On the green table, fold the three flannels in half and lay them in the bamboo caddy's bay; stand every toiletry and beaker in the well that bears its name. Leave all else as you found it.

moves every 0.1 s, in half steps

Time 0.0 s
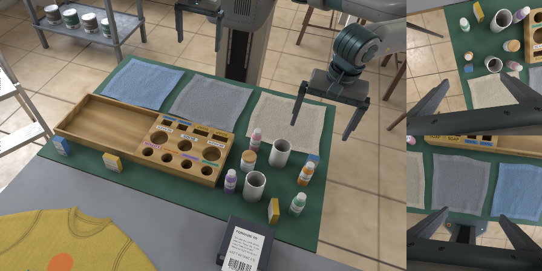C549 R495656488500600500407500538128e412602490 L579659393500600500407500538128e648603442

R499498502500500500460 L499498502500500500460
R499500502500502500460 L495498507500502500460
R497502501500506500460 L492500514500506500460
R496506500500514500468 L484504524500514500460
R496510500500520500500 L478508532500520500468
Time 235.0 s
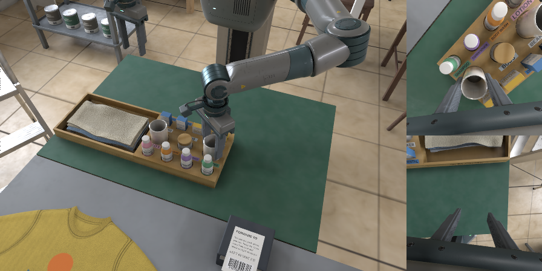C549 R437666493500600500416500554066e373609547 L507692400500600500446500584055e588608422

hold
hold
hold
L502498501500500500515
hold
hold
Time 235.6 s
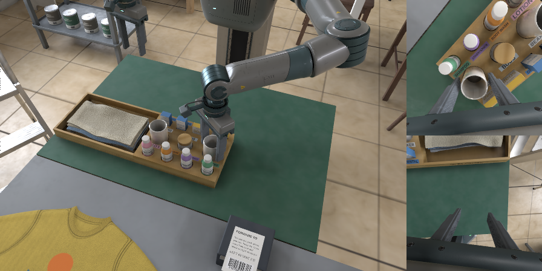C549 R437666493500600500416500554066e373609547 L507692400500600500446500584070e588608422

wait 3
L502490501
L502482501
L502468501
L501456503
L501444503
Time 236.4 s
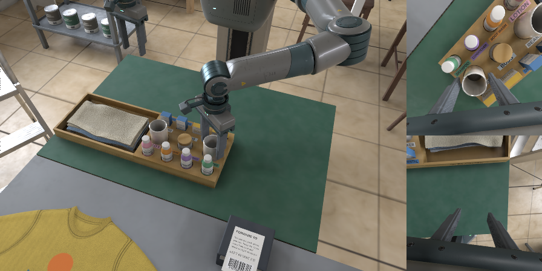C549 R437666493500600500416500554066e373609547 L507688400500600500446500584070e588606422

L504432502
L506426502e504462506
L513426505e508456508
L533434514500498500500e529460508
L558446522
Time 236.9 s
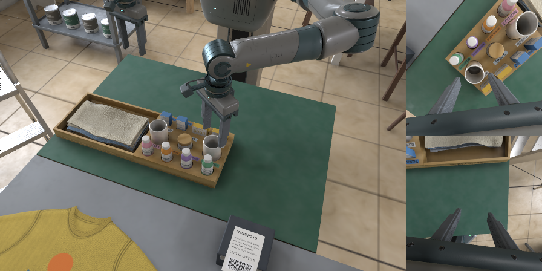C549 R437666493500600500416500554066e373609547 L509674400500600500446500584070e591598424

L581460530500496500500
L594472535500496500500
L601480538500496500500
L603484539
L603484539500496500500
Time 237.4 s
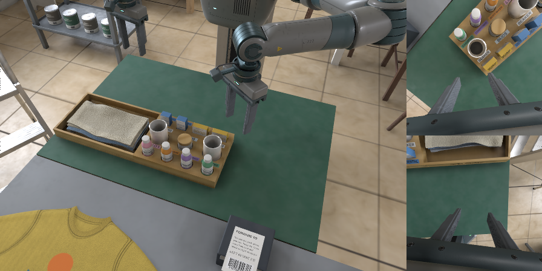C549 R437666493500600500416500554066e373609547 L527668407500600499443501582070e610595427

L603484539e596496529
L603484539503496499500e595496533
L601484538503496499500
L601484538503496499500
L601484538501496498500
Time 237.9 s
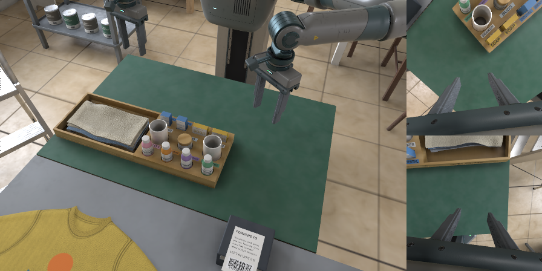C549 R437666493500600500416500554066e373609547 L548665415500600499441500581070e632595434

L602484541501496498500
L600484540
L591484536
L578488531502498501500
L559490525
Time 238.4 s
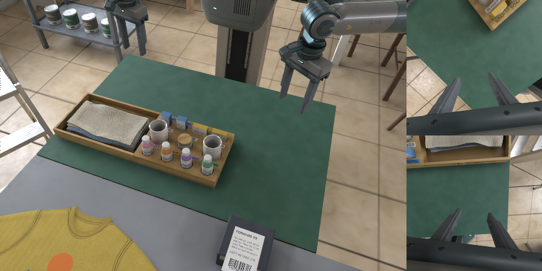C549 R437666493500600500416500554066e373609547 L568662422500600499440500580070e650598445

L544492519501498498500
L526494511501498498500
hold
L505498504
hold
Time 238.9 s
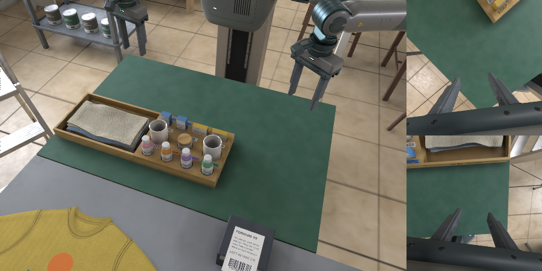C549 R437666493500600500416500554066e373609547 L574661424500600500439500579070e655599448

hold
hold
hold
hold
hold
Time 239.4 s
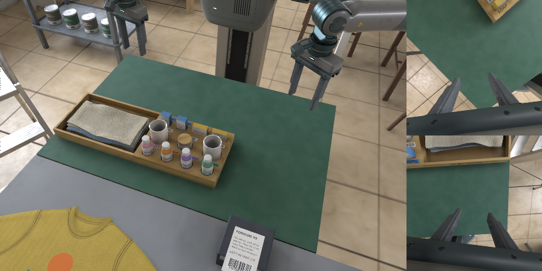C549 R437666493500600500416500554066e373609547 L574661424500600500439500579070e655599448

hold
hold
hold
hold
hold
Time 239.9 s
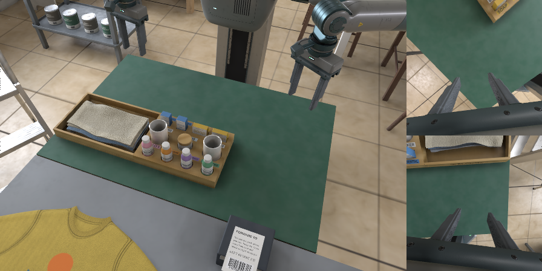C549 R437666493500600500416500554066e373609547 L574661424500600500439500579070e655599448

done
